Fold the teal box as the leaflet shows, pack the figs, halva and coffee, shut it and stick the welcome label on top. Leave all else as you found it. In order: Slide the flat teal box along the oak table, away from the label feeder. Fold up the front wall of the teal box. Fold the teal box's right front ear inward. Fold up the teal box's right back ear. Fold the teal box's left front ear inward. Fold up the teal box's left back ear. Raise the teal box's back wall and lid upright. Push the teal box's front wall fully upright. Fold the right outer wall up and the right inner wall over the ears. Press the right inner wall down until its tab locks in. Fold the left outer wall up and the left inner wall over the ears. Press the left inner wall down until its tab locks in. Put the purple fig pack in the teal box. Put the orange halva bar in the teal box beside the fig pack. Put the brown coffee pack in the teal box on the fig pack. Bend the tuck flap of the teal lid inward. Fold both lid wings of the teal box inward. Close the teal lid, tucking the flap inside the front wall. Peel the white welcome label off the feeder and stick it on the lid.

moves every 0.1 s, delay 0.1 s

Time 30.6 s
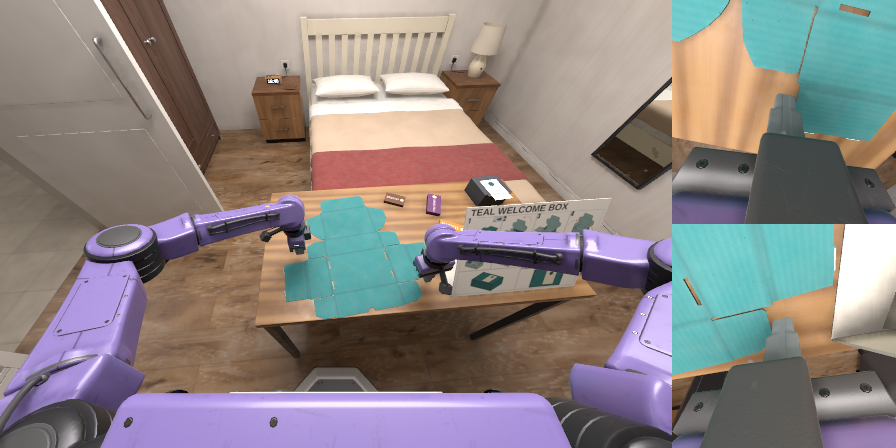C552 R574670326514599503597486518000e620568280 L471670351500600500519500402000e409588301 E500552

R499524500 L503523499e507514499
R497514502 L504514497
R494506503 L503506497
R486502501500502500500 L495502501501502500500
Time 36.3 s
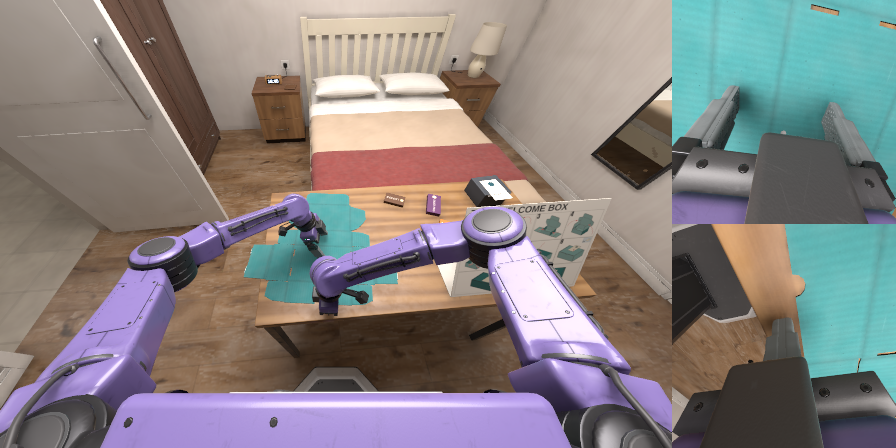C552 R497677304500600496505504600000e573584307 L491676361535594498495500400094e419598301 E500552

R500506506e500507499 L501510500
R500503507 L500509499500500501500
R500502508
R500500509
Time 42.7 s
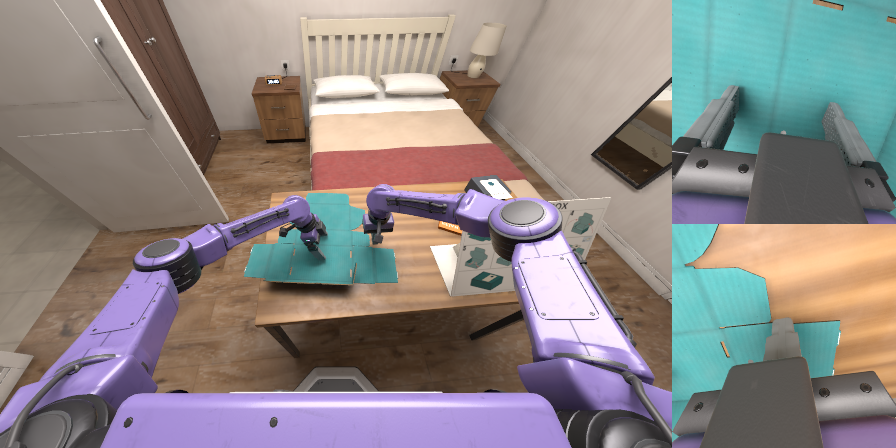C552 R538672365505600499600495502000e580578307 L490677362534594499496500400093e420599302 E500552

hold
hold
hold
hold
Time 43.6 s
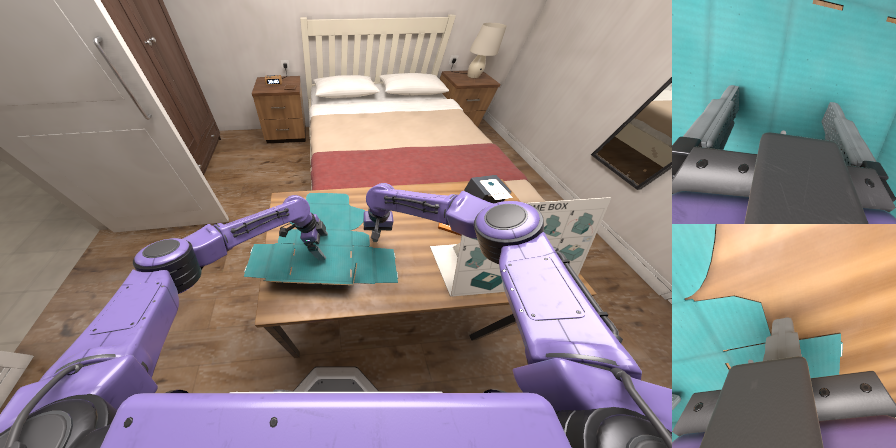C552 R539674368505600500600495495000e577580307 L490677362534594499496500400093e420599302 E500552

hold
R499508503
R498514504
R497516504
R496512503500499500500
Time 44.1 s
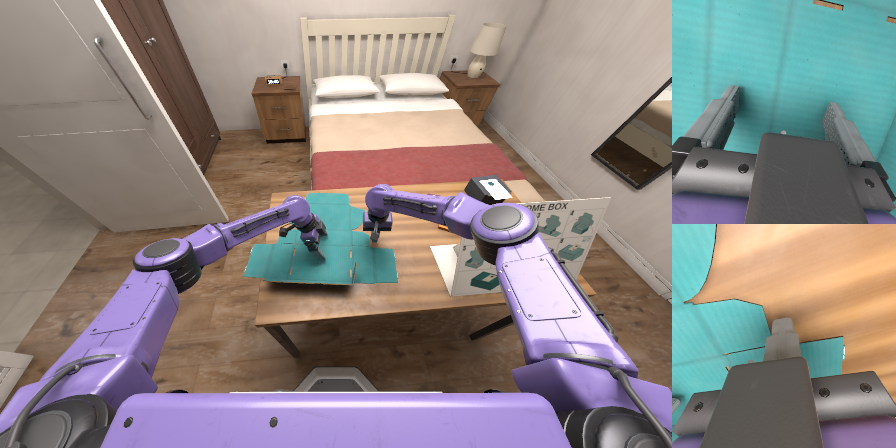C552 R538676369505600500600495495000e576582308 L490677362534594499496500400093e420599302 E500552

R494507502
R493504502
R492504501
R492502501
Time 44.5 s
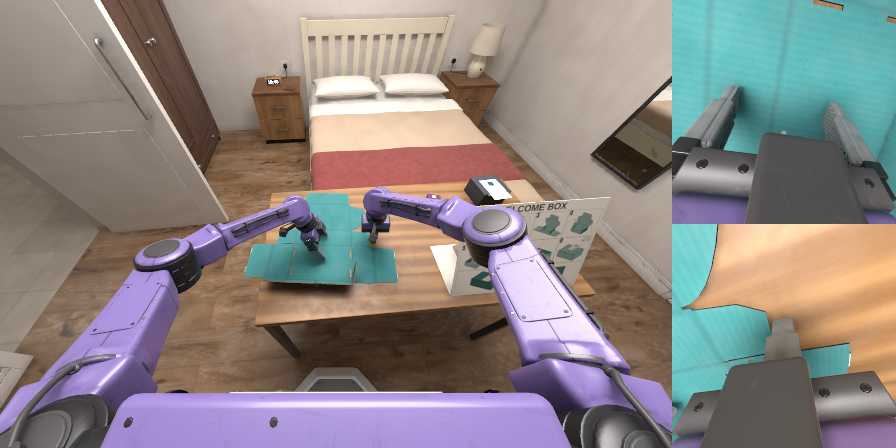C551 R537679370506600500600494496000e573584308 L490677362534594499496500400093e420600302 E500552

R494498501
R495494501
R495488501
R493483501
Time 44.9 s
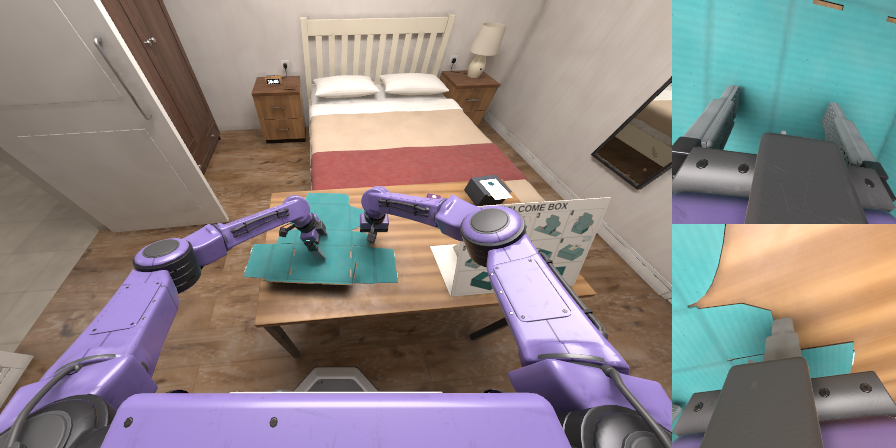C552 R536678369506600500600494496000e573583308 L490677362534594499496500400093e420599302 E500552

R490481502
R488481502e502491500
R485482502500500503500
R483484502500499505500
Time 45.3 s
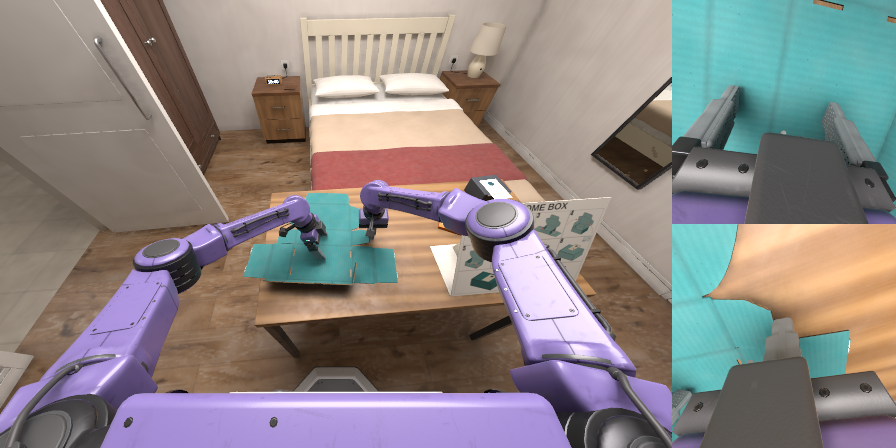C552 R534671370506600500600494496000e573579308 L490677362534594499496500400093e420599302 E500552

R481488502500490506500
R480491502500480506500
R477496502500471506500
R474499501500465507500
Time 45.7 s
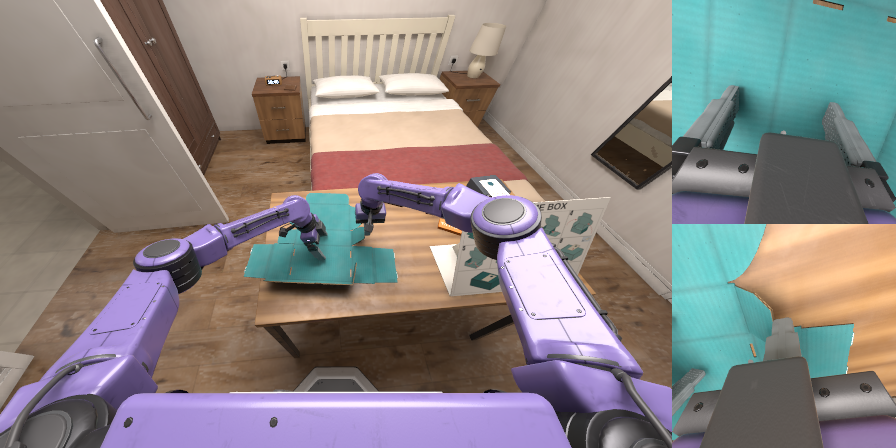C551 R529666370501600501600499505000e574577309 L490677362534594499496500400093e420600302 E500552

R472505501501461507500e495515500
R472511500501459507500
R474509503504457507500
R475510502505456507500
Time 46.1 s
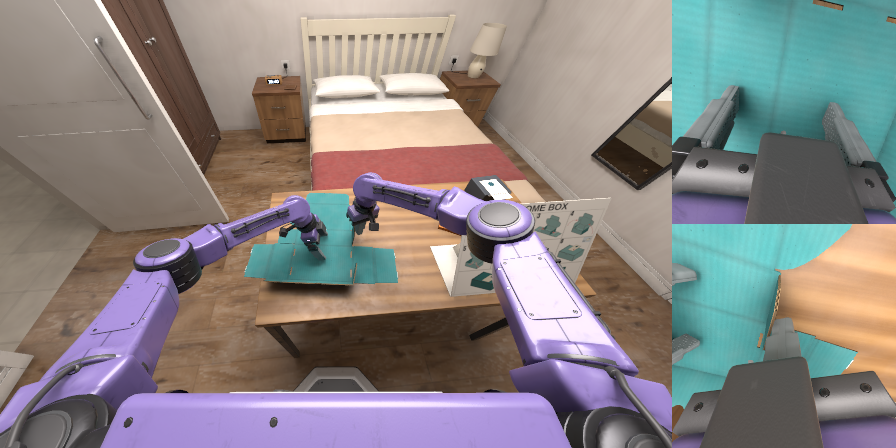C552 R521666370493600500588506547000e573581308 L491677362534594499496500400093e421600302 E500552

R475513501506455506500
R477517502506455504500e486521497
R480520502506457502500
R485520502506461501500
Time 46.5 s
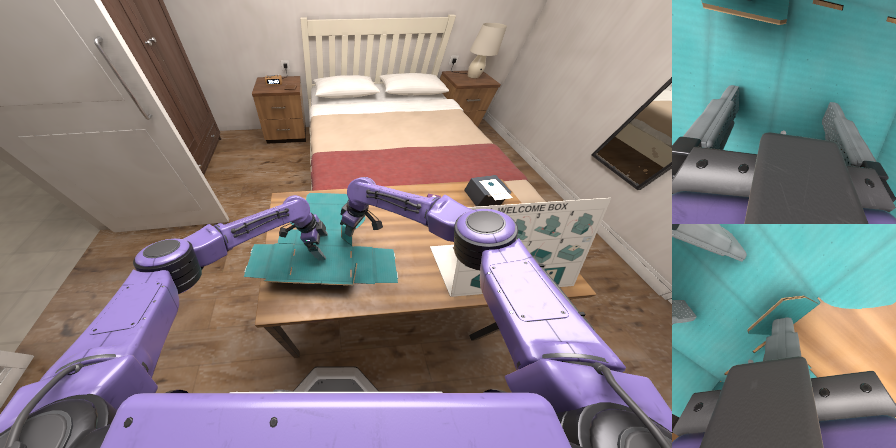C552 R512670370486599501550506586000e568587308 L490677362534594499496500400093e420600302 E500552

R489518501505468500500
R494513501504475500500
R502499501502484500500
R510485501
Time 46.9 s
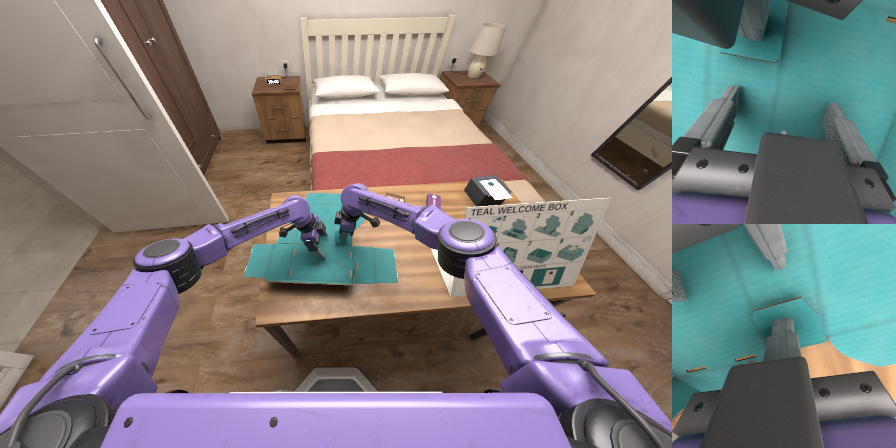C552 R508676370484599501511501599000e563592307 L490677362534594499496500400093e420600302 E500552

R517478501
R520480501
R515488501
R507495501
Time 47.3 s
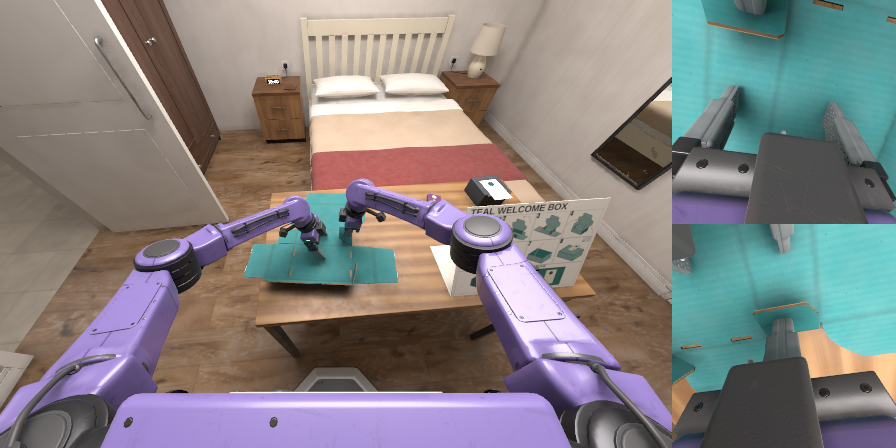C552 R513669370484599501504500600000e570588307 L490677362534594499496500400093e420600302 E500552

hold
hold
R493482500500500504540e510495499 L488493495500500501460
R483467497500500508540e514490499 L473479491501500502460
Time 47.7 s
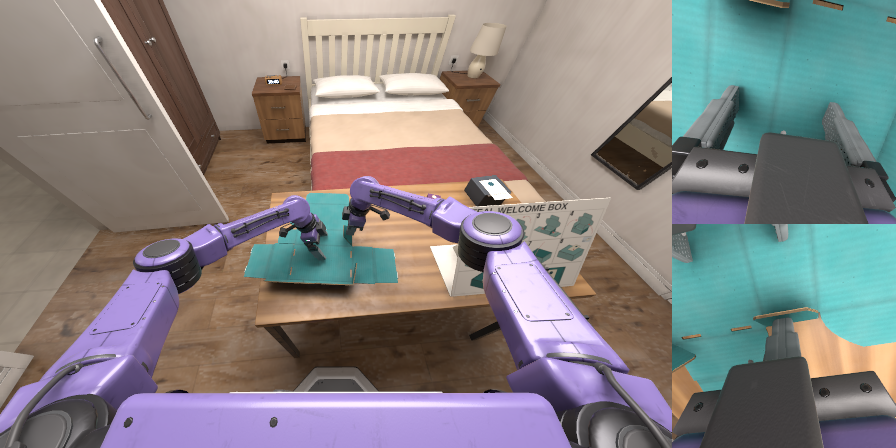C552 R515668370484599501504500600000e572587307 L490677362534594499496500400093e420600302 E500552

R465473491501500510540e506494500 L453475484503500503460
R449494484501500511540e490504501 L440480478504500504460
R441515480500500510540e478515500 L431490474504500505460
R444526482500500509525e474520498 L428495474503500505478
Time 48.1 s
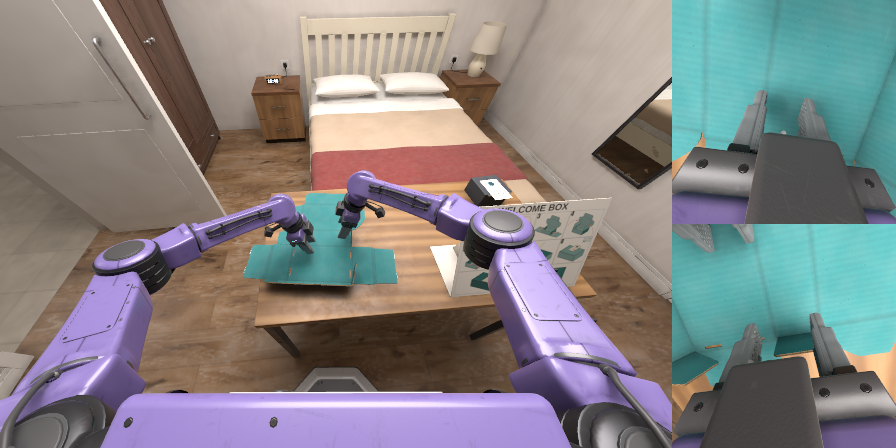C552 R504660367474597501504500600069e573585307 L477671356531595501496503400022e405595297 E500552

R462537487500500506500e477524496 L430497471505499505500
R481543491 L432499467507499506500
R495540495 L438503458512499506500
R499530497 L445506452516499507500
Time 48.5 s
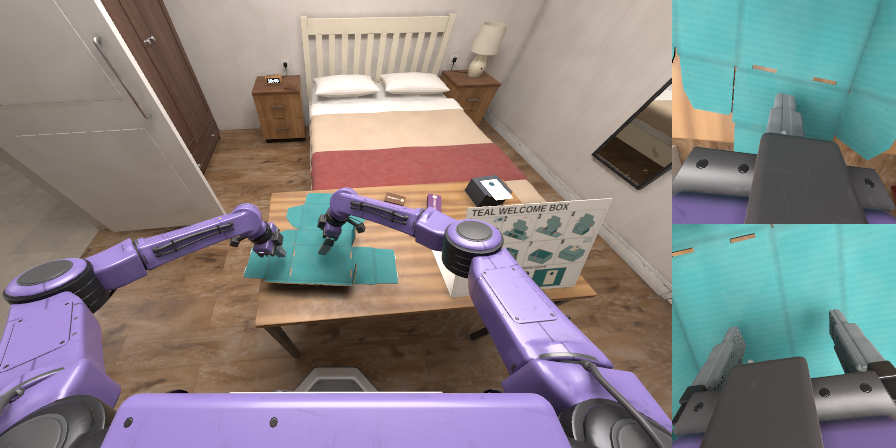C552 R490671362466594501504500600094e565592305 L453669346525597508497509400000e387590282 E500552

R500517499 L459510444520499507500
L475512441522498507500
L501513448522498507500
L524511461520498506500
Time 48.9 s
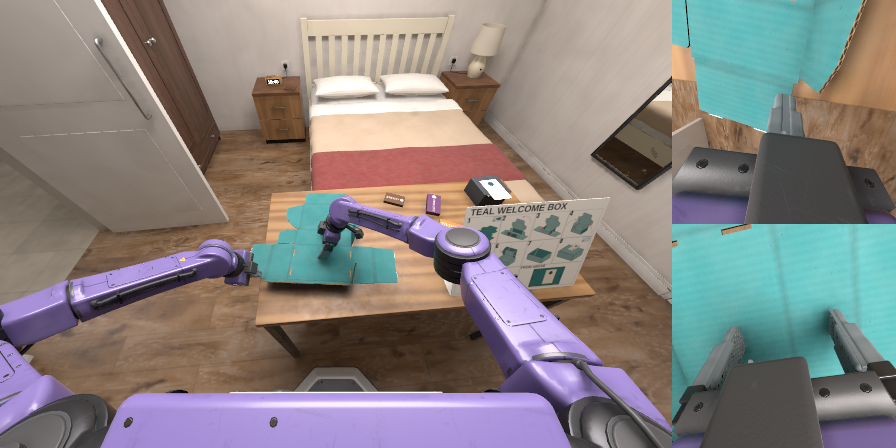C551 R489677363466594502504500600094e562596306 L436672329516594530497531405000e372585261 E500552

R500511499500500500500 L543508482515499504500e509524512
L547505499509499502500e517530527
L531503514
L509501522
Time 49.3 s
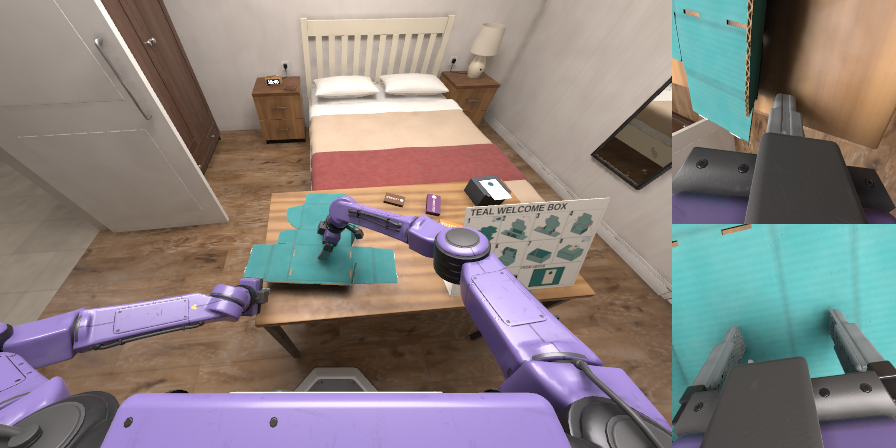C551 R489677363466594502504500600094e562596306 L447676319510587548496549413000e373591261 E500552

L495500524
L493498523
L496496523497500500500
L499494524493500500500
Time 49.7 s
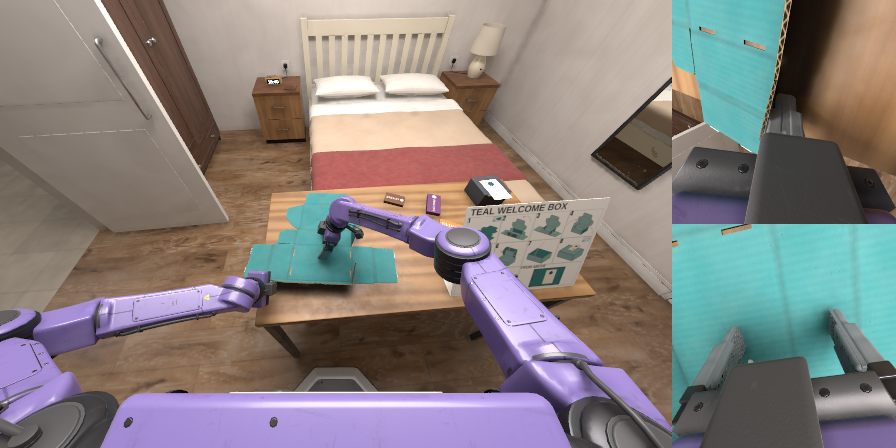C552 R489677363466594502504500600094e562596306 L450676326510587549496550413000e376593266 E500552

L505492526489500500500
L511490527486500500500
L520489525486500500500
L528490522486500500500e525502535
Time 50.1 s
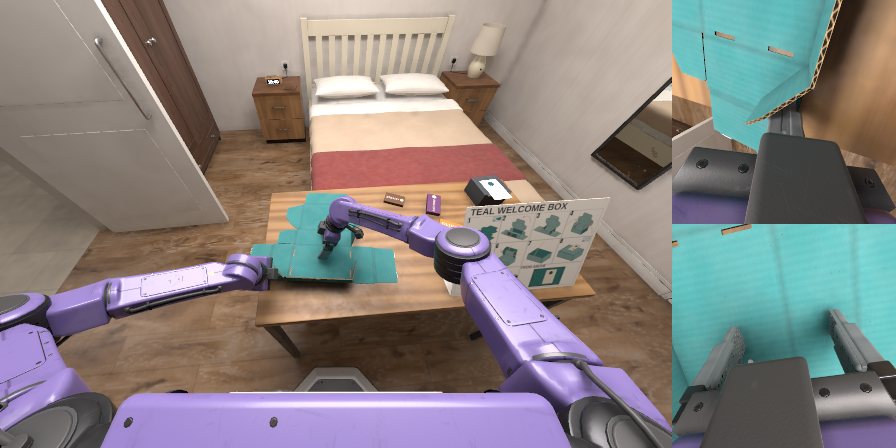C552 R489677363466594502504500600094e562596306 L451673334510591539496540408000e379591272 E500552

L532494516488500500500e526505532
L532500509490500500500
L531506500491500500500
L531510492491500500500
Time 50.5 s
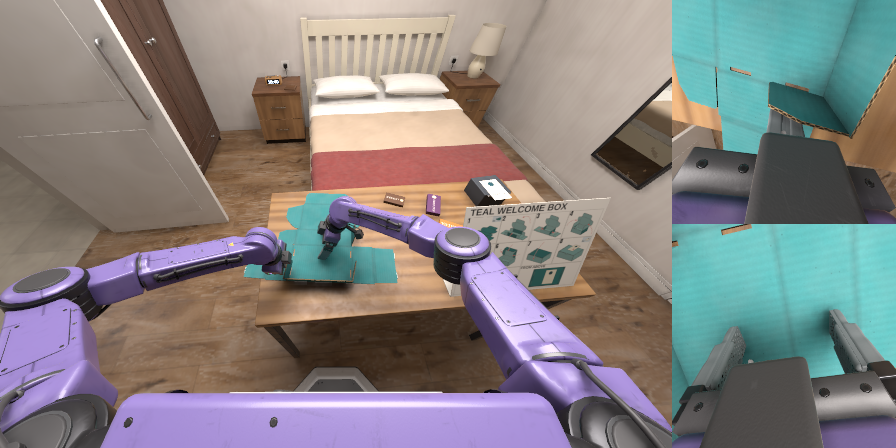C552 R489677362466594502504500600094e562596306 L461671340509596525496526403000e388593284 E500552

L528512484492500500500
L521510481494500500500
L500502497499496500500e500503499
L479493516505490500500e489498491
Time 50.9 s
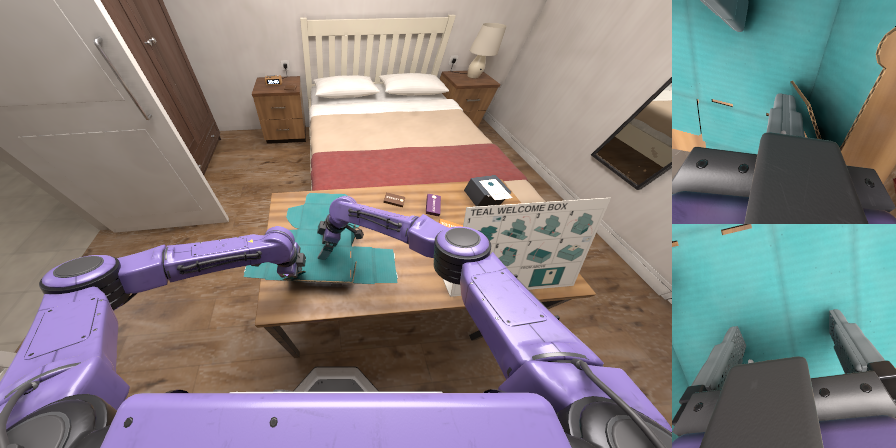C552 R489677362466594502504500600094e562596306 L470674335509598516496516401000e394594290 E500552

L465490522509480501500e481494485
L462492514510470502500e482494485
L465495506507464502500e488496489
L470498505502463501500e493497494
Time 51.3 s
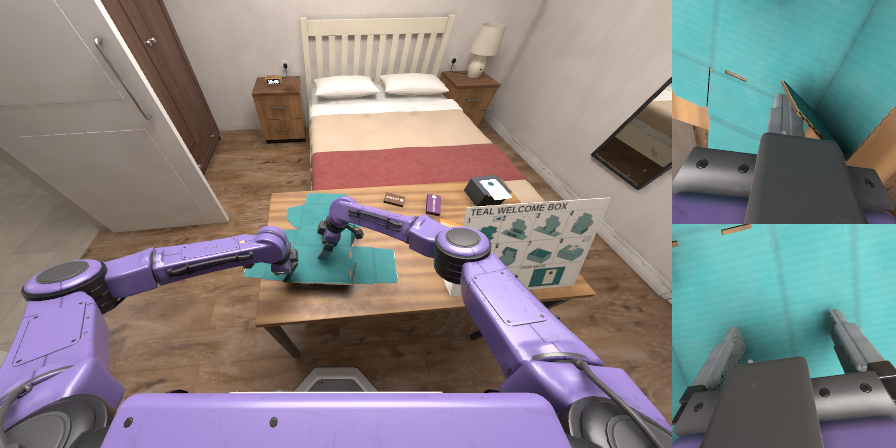C552 R489677363466594502504500600094e562596306 L462671339504597525516524404000e390593286 E500552

L475499515493464498500e503497504
L480499525486465495500e511498512
L484497534482466492500
L486497537482466491500
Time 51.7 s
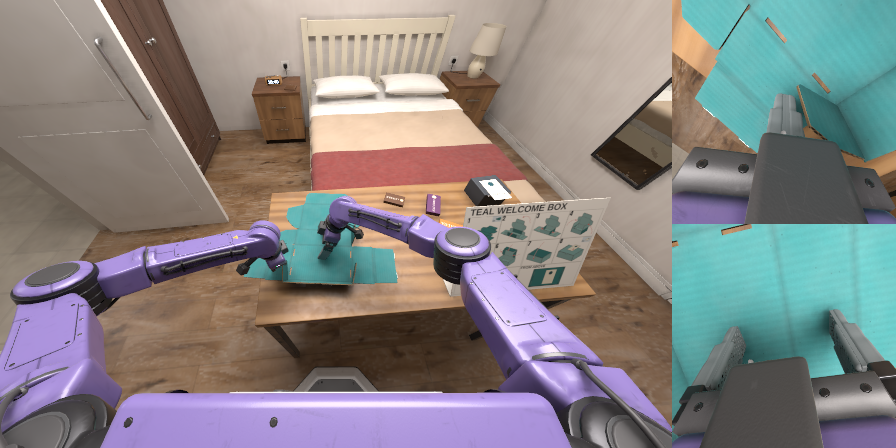C552 R489677363466594502504500600094e562596306 L452670343494598520556520420000e390592286 E500552

L486499539487464493500
L485501541493462497500e524501519
L484504542497461501500
L484506542500461502500
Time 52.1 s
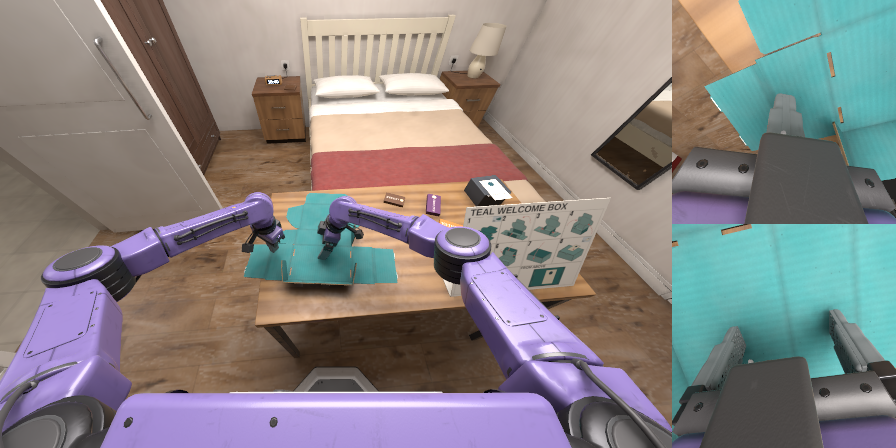C552 R489677362466594502504500600094e562596306 L447669356498600502586502450000e397591293 E500552

L487512541501466503500
L491517538502474503500
L495515526501484502500
hold
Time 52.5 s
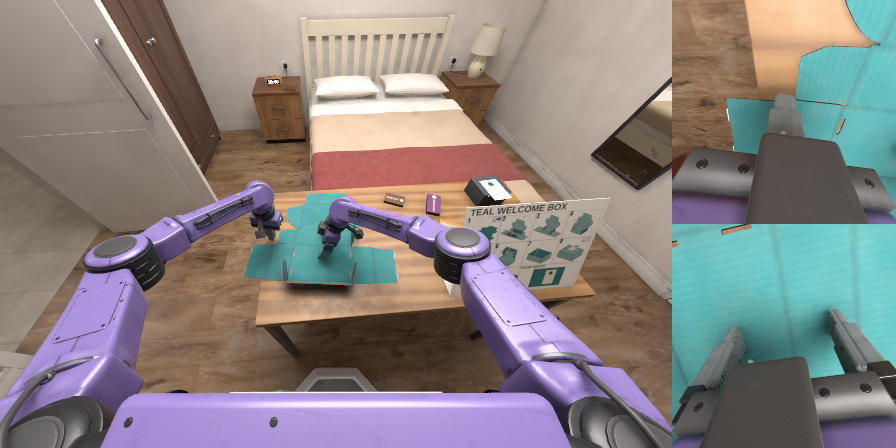C552 R489677362466594502504500600094e562596306 L443673370496600500599504490000e409593299 E500552

L498504505
hold
hold
L500509502e502507498
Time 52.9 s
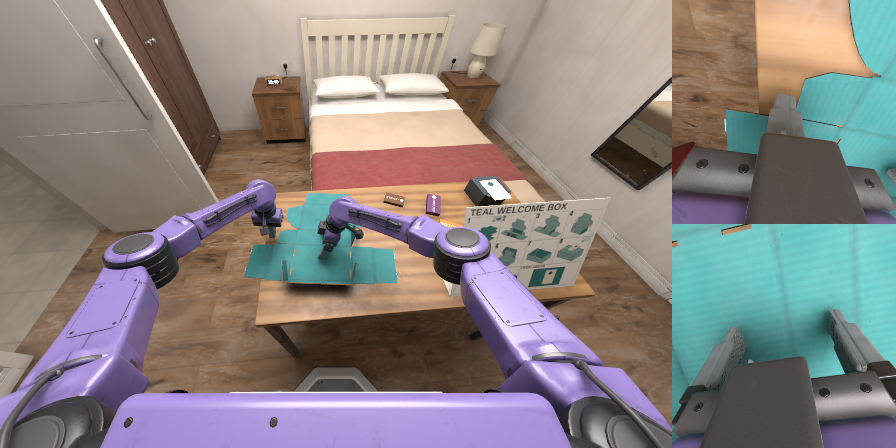C552 R489677363466594502504500600094e562596306 L442674373495600500600505496000e412593301 E500552

L500515503501501500500
L501517502
L502514502
L506509501
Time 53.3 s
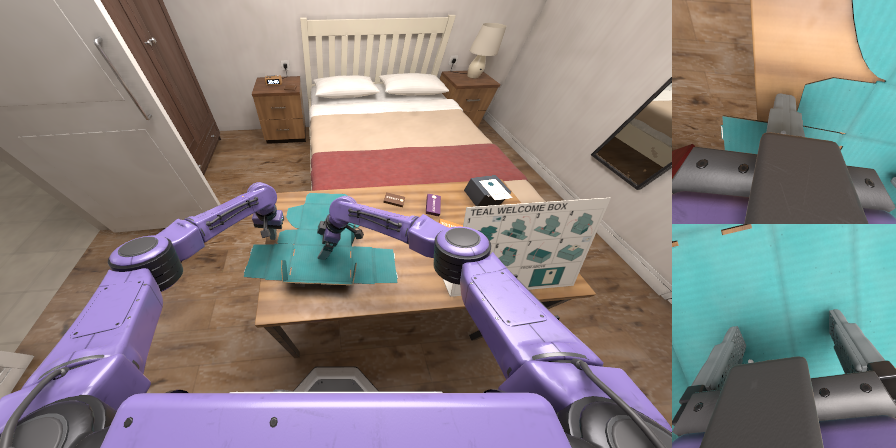C552 R489677362466594502504500600094e562596306 L442678373495600501600505496000e413596301 E500552

L507505501
L508504501
L508503501
L507499501
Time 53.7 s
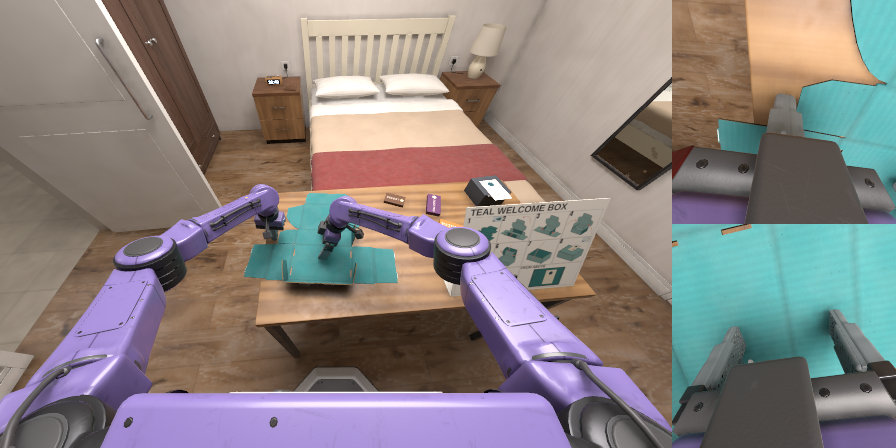C551 R489677363466594502504500600094e562596306 L443679374494600501600506495000e415596301 E500552

L505494501
L504488501
L506483501
L509482501
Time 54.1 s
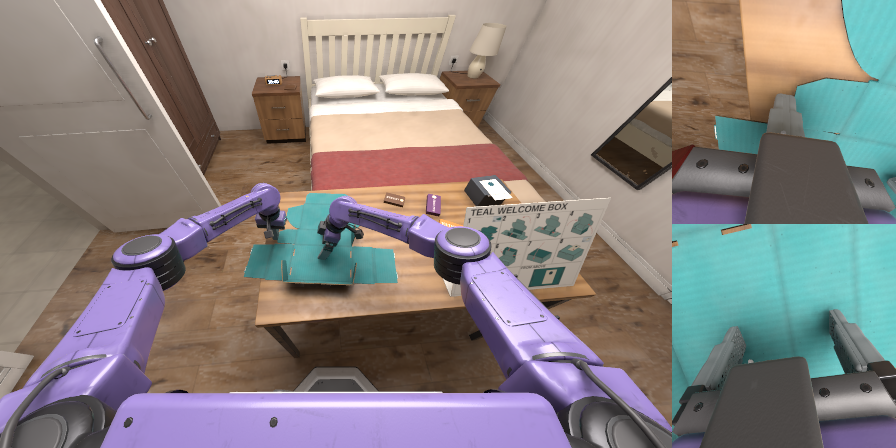C552 R489677362466594502504500600094e562596306 L444677373494600501600506496000e414595301 E500552

L511482501
L514483501499500497500e498495500
L516484501499502496500
L517488501499510495500
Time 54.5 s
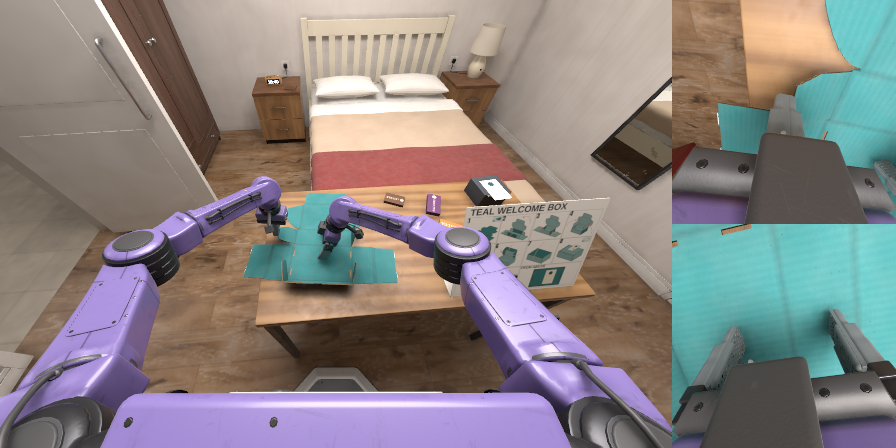C551 R489677363466594502504500600094e562596306 L447670373494600501600506496000e413592302 E500552

L519491501499520494500
L523495500500529493500
L526499500500535493500e504506500
L528505499501539493500e506511500
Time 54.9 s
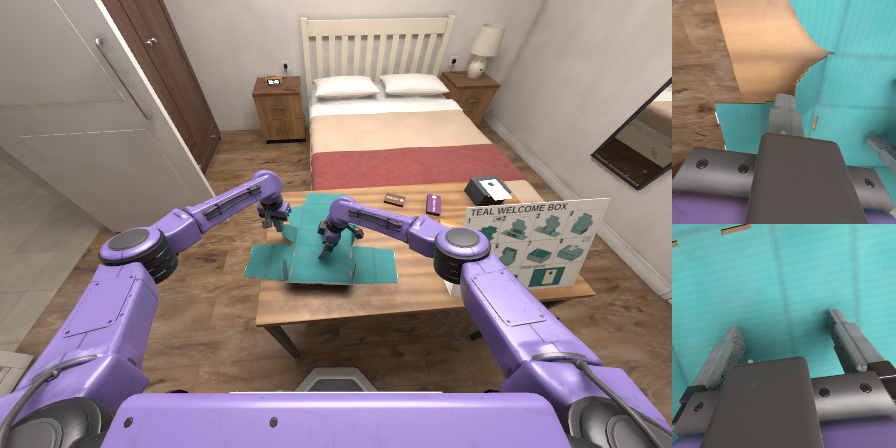C551 R489677363466594502504500600094e562596306 L452665374500600501597500477000e413591302 E500552

L527511498501541493500e508513500
L528518497501544493500e510515498
L526524495502546493500e512517500
L524529495503547495500e515518500
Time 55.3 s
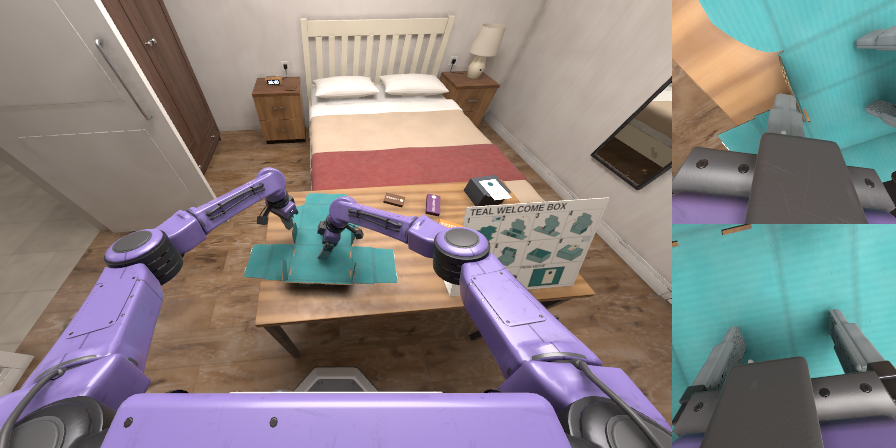C551 R489677363465594502504500600094e562596306 L461663375510599503576494436000e414593302 E500552

L520527497504546497500e516516500
L519519500505543498500e517512501
R501509499 L516519500505539499500e516511501
R500502498 L511518501505533500500e513509500
